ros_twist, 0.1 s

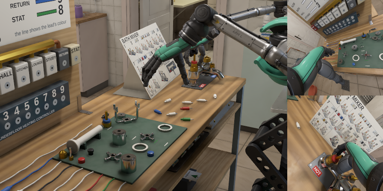R 506 -216 114, 0 -1 -100, 93 37 -1, 27, tips 14 26 124, 23 69 125, 6 68 125, -10 43 56, -22 42 51. L 312 493 274, 1 0 -100, -88 -47 -1, 96, tips 15 12 123, 21 -106 124, 4 -106 125, -13 -107 122, -28 -104 102. Base. Camera -159 1464 648, 46 -81 -36, -87 -49 0

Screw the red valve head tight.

right_twist: {linear: {x: 0.005, y: 0.001, z: 0.000}, angular: {x: 0.04, y: -0.05, z: -1.80}}
right_gripper: {position: 0.012}
right_thumb: {thumb_x: 0.000, thumb_y: 0.000, thumb_z: 0.000}
right_index: {index_x: 0.000, index_y: 0.000, index_z: 0.000}
right_middle: {middle_x: 0.000, middle_y: 0.000, middle_z: 0.000}
right_ring: {ring_x: 0.000, ring_y: 0.000, ring_z: 0.000}
right_little: {little_x: 0.000, little_y: 0.000, little_z: 0.000}
left_twist: {linear: {x: 0.000, y: 0.000, z: 0.000}, angular: {x: 0.00, y: 0.00, z: 0.00}}
left_gripper: {position: 0.096}
left_thumb: {thumb_x: 0.000, thumb_y: 0.000, thumb_z: 0.000}
left_index: {index_x: 0.000, index_y: 0.000, index_z: 0.000}
left_middle: {middle_x: 0.000, middle_y: 0.000, middle_z: 0.000}
left_ring: {ring_x: 0.000, ring_y: 0.000, ring_z: 0.000}
left_little: {little_x: 0.000, little_y: 0.000, little_z: 0.000}
cmd_vel: {linear: {x: 0.000, y: 0.000}, angular: {z: 0.00}}
